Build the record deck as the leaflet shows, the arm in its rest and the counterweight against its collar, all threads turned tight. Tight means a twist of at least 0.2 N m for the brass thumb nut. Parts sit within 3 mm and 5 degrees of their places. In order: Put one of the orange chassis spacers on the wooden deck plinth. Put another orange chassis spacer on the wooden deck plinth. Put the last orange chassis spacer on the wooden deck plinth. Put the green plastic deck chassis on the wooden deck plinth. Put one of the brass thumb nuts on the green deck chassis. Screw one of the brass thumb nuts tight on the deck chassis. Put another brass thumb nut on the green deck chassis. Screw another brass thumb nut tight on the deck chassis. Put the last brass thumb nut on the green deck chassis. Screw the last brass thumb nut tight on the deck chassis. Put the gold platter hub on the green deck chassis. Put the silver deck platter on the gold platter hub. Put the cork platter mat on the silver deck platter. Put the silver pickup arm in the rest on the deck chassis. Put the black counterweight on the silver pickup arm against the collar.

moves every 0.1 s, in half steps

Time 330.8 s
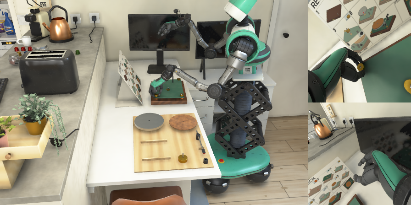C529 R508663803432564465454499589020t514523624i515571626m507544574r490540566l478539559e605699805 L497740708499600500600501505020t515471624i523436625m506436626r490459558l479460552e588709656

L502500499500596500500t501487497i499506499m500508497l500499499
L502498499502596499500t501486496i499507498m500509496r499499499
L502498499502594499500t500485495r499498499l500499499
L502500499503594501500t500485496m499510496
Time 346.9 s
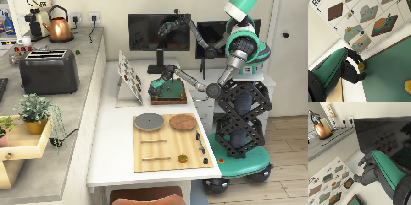C529 R508663803432565465454499589020t514523624i515571626m507544574r490540566l478539559e605699805 L497740707499600501599501514036t514479624i524428626m507428625r490460566l478461559e586708655

L500498500497478499500
L500500500
hold
L501500502
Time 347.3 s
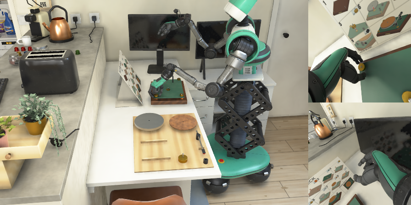C529 R508663803432564465454499589020t514523624i515571626m507544574r490540566l478539559e605699805 L497740707499600500597501524036t515479624i524428626m507428625r490460566l478461559e585708658

L500500504
L501500506t500498500i500504500m500503500
Lt500492500i500506500m500509500
Lt500490500i500506500m500510500
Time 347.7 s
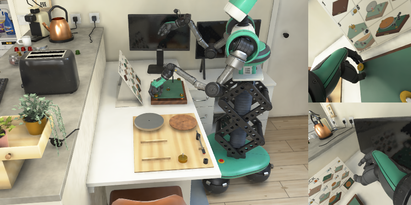C529 R508663803432564465454499589020t514523624i515571626m507544574r490540566l478539559e605699805 L497740708499600500597501524031t515477624i524431626m507431625r490460566l478461559e585708659

Lt500496500i500506500m500505500
Lt500497500i500505499m500500499
Lt501495499i499504499m500505498
Lt502481494i498509497m499511496r500500497l501500498
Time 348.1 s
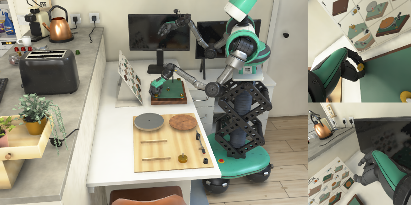C529 R508663803432564465454499589020t514523624i515571626m507544574r490540566l478539559e605699805 L497740708499600500597501524022t515472624i524436626m507434625r490460566l478461559e585708659

Lt503476491i498511496m499514495
L500500500t502478492r500500497l501500497
Lt502479493i499512496r500500497
Lt502480493l501500498
Li498510497r500500497l501500498
Lt501481494m500511496r500500497l500500498
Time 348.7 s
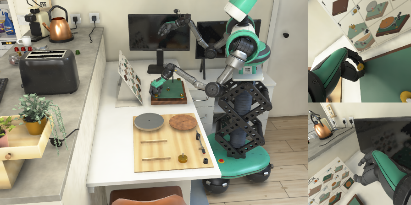C529 R508663803432564465454499589020t514523624i515571626m507544574r490540566l478539559e605699805 L497740708499600500597501524018t515470624i524437625m506436625r490460561l479460556e585708659

L500500500500506500500t501482494i498509497m500510496l500500498
L500500500500538500500t501483495m500510497r500499497l500500498
L502500499500570500500i499508498l500499498
L502500499500570500500t500481493i499509497m500510496l500499498
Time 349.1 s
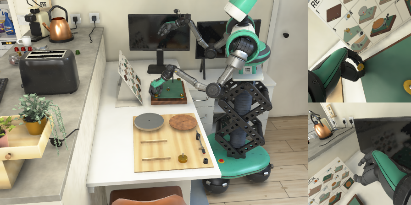C529 R508663803432564465454499589020t514523624i515571626m507544574r490540566l478539559e605699805 L497740708499600500600501498019t517470624i524437625m506436626r490459558l479460553e586707652

L502500499500552500500t499482494r500499499
L500500500501542502500t497481494r500499499l500499499
L500500500503540501500t496480493i498510497m500511496
L501500497502540499500t496479492m500512495r499499499l500499499
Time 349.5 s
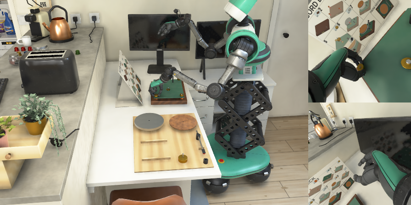C529 R508663803432564465454499589020t514523624i515571626m507544574r490540566l478539559e605699805 L497740708499600500593501464017t519469624i524438625m506436625r490458557l478459551e585704645

L501500497500540500500r499499499
L499500498500540500500t495479492
L499500498500540500500t494479492r500499500
L499500498500540500500
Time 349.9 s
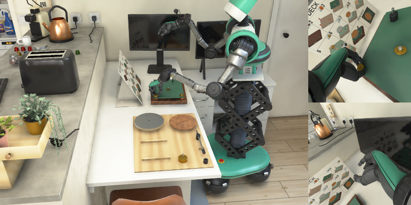C529 R508663803432564465454499589020t514523624i515571626m507544574r490540566l478539559e605699805 L498740708499600500581501442017t519469624i524438625m506436625r490458556l478458551e583701642

L499500498500540500500
L499500498502540499500t493480492i499509497m499511495
L499500498502540499500
L499500498500540500500t491480493
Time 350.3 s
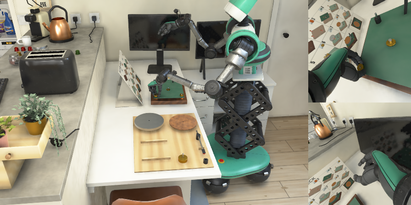C529 R508663803432564465454499589020t514523624i515571626m507544574r490540566l478539559e605699805 L498741708499600501558501419017t519469624i524438625m505436625r490457556l478458551e579698641

L499500498500540500500
L499500498500540500500t491479492m501512495
L500500500500542500500
L500500500500542500500
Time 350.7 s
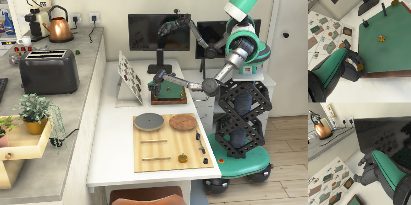C529 R508663803432564465454499589020t514523624i515571626m507544574r490540566l478539559e605699805 L498740708499600501532501405018t516470624i524438625m506436625r490457556l478458551e575695643

L497500499500540500500
L497500499500540500500i499507498
L496498500500540500500
L496498500500540500500
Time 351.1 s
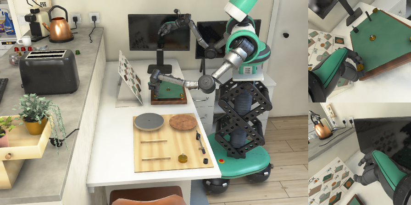C529 R508663803432564465454499589020t514523624i515571626m507544574r490540566l478539559e605699805 L498741707500600501508501400017t516470624i524439625m506436625r490457556l478458551e570692647

L497498499500540500500
L498500501500540500500t492479492i498506498m500511496
L497500502498538501500
L497498502498526501500t490480492
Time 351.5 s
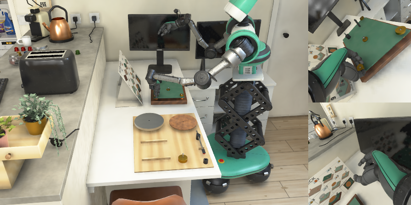C529 R508663803432564465454499589020t514523624i515571626m507544574r490540566l478539559e605699805 L498741707500600501476501403018t517470624i524438625m506436625r490457556l478458551e565688654

hold
Lt497480493i499509498
hold
Lt507482495i499509497
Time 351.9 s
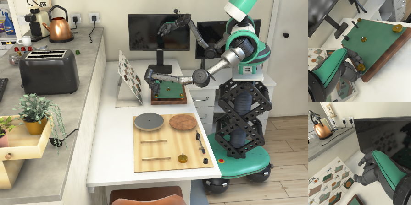C529 R508663803432565465454499589020t514523624i515571626m507544574r490540566l478539559e605699805 L497740708500600501472501404016t504468622i524438625m507437625r490457556l478458551e563687655

Lt508483495i498508497m499509496
L503500498t509485496i498507498m499508497
Lt509485496i498506498m499507497
Lt510485496
L504500500i498507498
Lt511485496
hold
Lt506492499i499504499m500504499
Lt499500500i501500500m500501500
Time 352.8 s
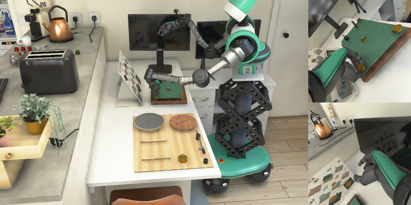C529 R508663803432565465454499589020t514523624i515571626m507544574r490540566l478539559e605699805 L497740708500600501472501404017t507470623i524437625m506437625r490457556l478458551e563687655

Lt500501500i500499500m500499500
L503500498t500501500i500498500m500498500
Lt501501500i500497500m500497500
Lt501502500i500497500m500497500
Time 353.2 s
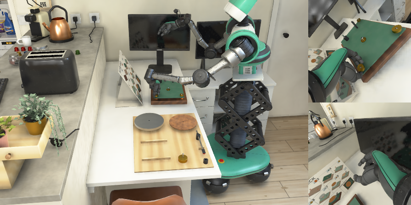C529 R508663803432564465454499589020t514523624i515571626m507544574r490540566l478539559e605699805 L497740707500600501472501404022t505472623i524435625m506434626r490457556l478458551e564687655

Lt505508500i500493500m500492499r500501502l500501503
Lt507508501r500502506
Lt507505501i500495500m500495500r500501505l501502506
Lt505501501m500499500r500501503l500501504
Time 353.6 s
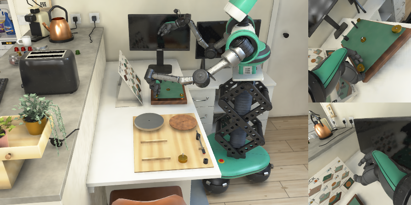C529 R508663803432564465454499589020t514523624i515571626m507544574r490540566l478539559e605699805 L498740707500600501472501404036t512479624i524429625m506427625r490459561l478460554e564687655

L500500500500480500500r500500502l500500503
L500500500500444500500r500500502l500500502
L499500498500418500500t501500500r500500502
L501500497500410500500r500500502
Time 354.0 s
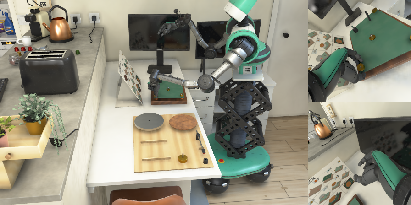C529 R508663803432564465454499589020t514523624i515571626m507544574r490540566l478539559e605699805 L497741707500600500514500401036t514478624i524428625m506427625r490459563l478460558e570692647

L502500499500408500500r500500502l501500501
L501500502501408502500i499499500
L499500503501408502500
L500500500500410500500r500501501l500501501
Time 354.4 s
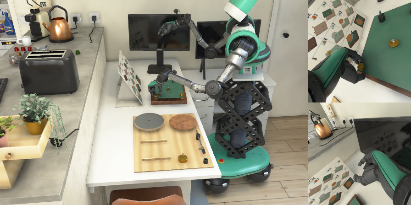C529 R508663803432564465454499589020t514523624i515571626m507544574r490540566l478539559e605699805 L498740707500600500573501431036t515479624i523428625m506427625r490459565l479460559e580698640

L501500502500410500500
L501500502500408500500
L499500503498428501500
L498500501498464501500i501500500
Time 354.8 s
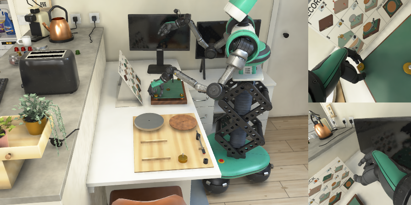C529 R508663803432564465454499589020t514523624i515571626m507544574r490540566l478539559e605699805 L498740707499600501597501478036t515479624i523427625m506427625r490460566l478461560e585704646

hold
hold
hold
hold
hold
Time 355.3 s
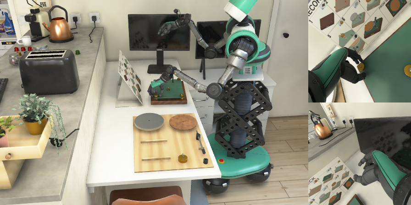C529 R508663803432564465454499589020t514523624i515571626m507544574r490540566l478539559e605699805 L497740707499600500598501482036t515479624i524427625m506427625r490460566l478461560e585705647

hold
L500502500
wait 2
L499500503
L500500504t500498500i500502500m500502500
Lt500492500i500508500m500508500
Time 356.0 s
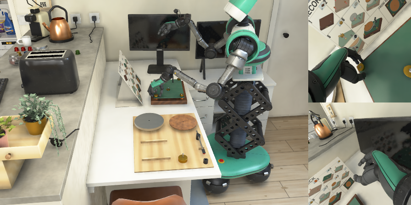C529 R508663803432564465454499589020t514523624i515571626m507544574r490540566l478539559e605699805 L497740708499600500598501482035t514478624i524428625m506428625r490460566l478461560e585705647

Lt501497500i500503500m500502500
Lt501490498i499504499m500504499r500500499l501500499
Lt502478493i498510497m500509496r500500497l501499497
Lt504467487i498516495m500516494
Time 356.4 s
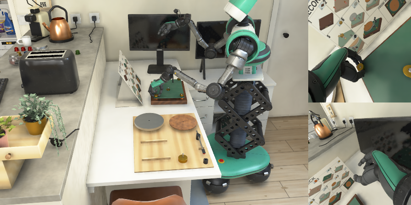C529 R508663803432564465454499589020t514523624i515571626m507544574r490540566l478539559e605699805 L498741708499600500598501482019t515469623i523435624m506434624r490460564l479461558e585705647

Lt504469487i498515495m499515494r500500497
Lr500500497l501500498
L498498501t504470487i498514496l500500498
Lr500500497l500500498
Lr500500497l500500498
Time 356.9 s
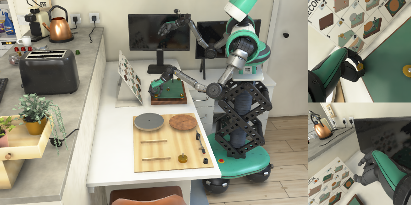C529 R508663803432564465454499589020t514523624i515571626m507544574r490540566l478539559e605699805 L498741708499600500598501482018t515469623i523436624m505435624r490460561l479460555e585705647

hold
Lt504469487i498514495r500499497l500499498
L497498499500506500500
L497498499500538500500
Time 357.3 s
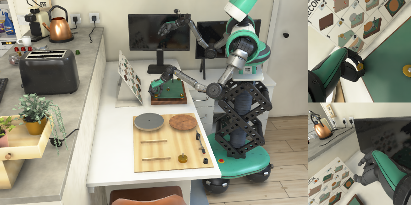C529 R508663803432564465454499589020t514523624i515571626m507544574r490540566l478539559e605699805 L498741708499600500598501480017t515468623i524437625m505436624r490459557l478460552e585705647

L497498499500568500500t503470487m501513495r500499499l500499499
L497498499501566502500
L498498501501550502500t499472488i498513495m501511496r500499499l500499499
L501498502501540502500t496473489r499499499
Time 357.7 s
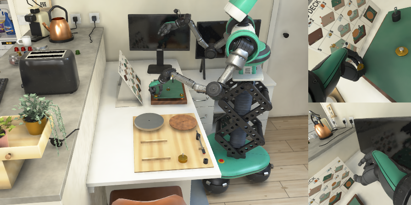C529 R508663803432564465454499589020t514523624i515571626m507544574r490540566l478539559e605699805 L498741708499600500583501445016t521468623i524437624m506436624r490458557l478459552e582700641

L499498498500538500500t495475489i498510496r499498499
L496498498500538500500i498509497
L497498499500538500500t493477490m500511495r500499500
L497498499503538501500t492476490
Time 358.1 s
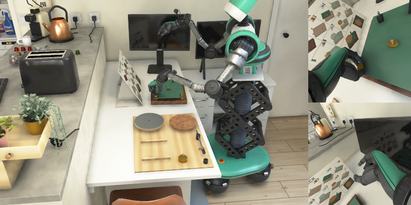C529 R508663803432564465454499589020t514523624i515571626m507544574r490540566l478539559e605699805 L498741708499600500563500422015t523467623i523437624m505436624r490457556l478458551e579697640

L497498499502538499500
L495498496500536500500t491477490i499507498m501512495
L493498497501536502500
L492498495501536502500t489479491i500505498
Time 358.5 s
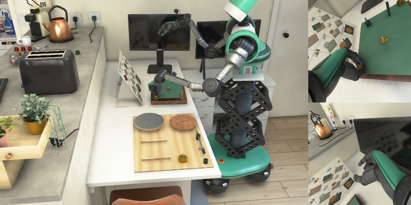C529 R508663803432564465454499589020t514523624i515571626m507544574r490540566l478539559e605699805 L498741708500600501540501408012t522465622i523441623m506436624r490457556l478458551e576695641

L492498495498538501500t488480491m500511495
L490496495498536501500t487482492i500502499
L488496496501536502500t496480493i499506499m499513496
L488496496501536502500t496482493
